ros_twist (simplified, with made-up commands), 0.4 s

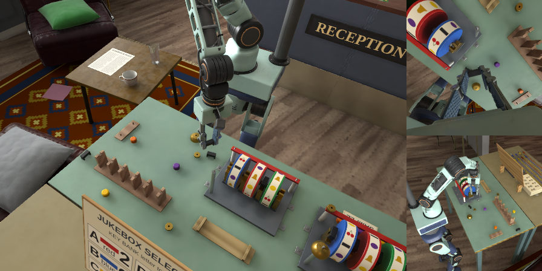R 416 64 166, 0 0 -100, 82 -58 0, 33. Base. Camera 941 279 855, -59 -27 -76, -46 88 5

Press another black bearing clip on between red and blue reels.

twist: {linear: {x: 0.013, y: 0.195, z: 0.062}, angular: {x: 0.00, y: 0.00, z: 0.68}}
gripper: {position: 0.001}
cmd_vel: {linear: {x: 0.000, y: 0.000}, angular: {z: 0.000}}
